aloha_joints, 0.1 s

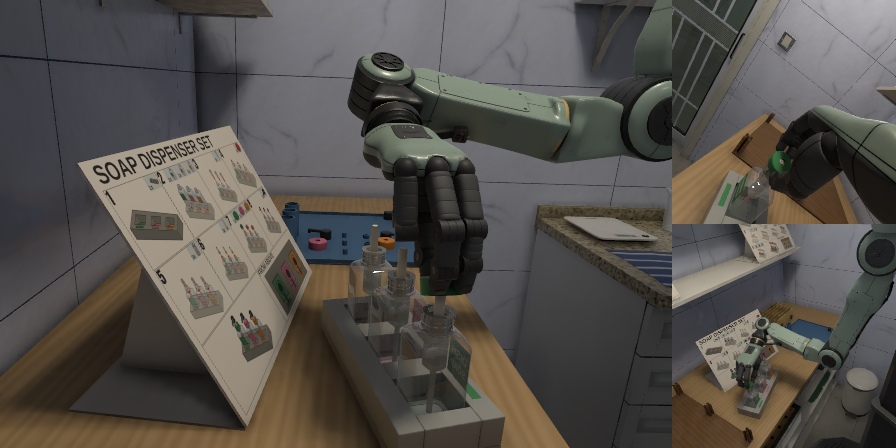R joints -24 8 92 61 -102 -84, 360 338 173, -21 33 -92, -47 79 39, 33, tips 20 30 149, 31 82 150, 8 81 150, -13 52 68. Torso joints 795. Base. Camera 295 766 341, 36 -89 -28, -92 -39 4
[-0.411, 0.148, 1.603, 1.066, -1.780, -1.464, 0.28, 0.020, 0.030, 0.149, 0.031, 0.082, 0.150, 0.008, 0.081, 0.150, -0.013, 0.052, 0.068, 0.795, 0.000, 0.000, 0.000]

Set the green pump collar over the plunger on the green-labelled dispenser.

[-0.433, 0.149, 1.616, 1.035, -1.777, -1.453, 0.15, 0.020, 0.037, 0.148, 0.030, 0.079, 0.149, 0.008, 0.077, 0.149, -0.013, 0.052, 0.068, 0.795, 0.000, 0.000, 0.000]
